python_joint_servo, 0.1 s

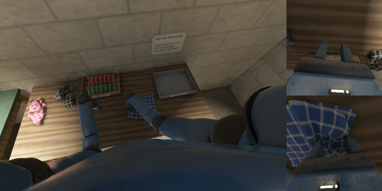R joints -29 20 55 0 -75 29, 478 3 14, 0 -1 -100, 0 100 -1, 74. L joints 9 3 96 1 -91 -18, 482 271 117, 14 0 -99, 17 99 2, 43. Torso joints 840. Base. Camera 93 -13 928, 47 -9 -88, -19 -98 0
right.servo_j([-0.506, 0.344, 0.964, -0.007, -1.308, 0.510])
right.gripper.move(0.074)
left.servo_j([0.150, 0.054, 1.677, 0.023, -1.597, -0.319])
left.gripper.move(0.043)
torso.move(0.840)
base.move(0.000, 0.000, 0.000)

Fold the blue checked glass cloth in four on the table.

right.servo_j([-0.513, 0.355, 0.940, -0.005, -1.296, 0.515])
left.servo_j([0.150, 0.056, 1.675, 0.023, -1.597, -0.320])
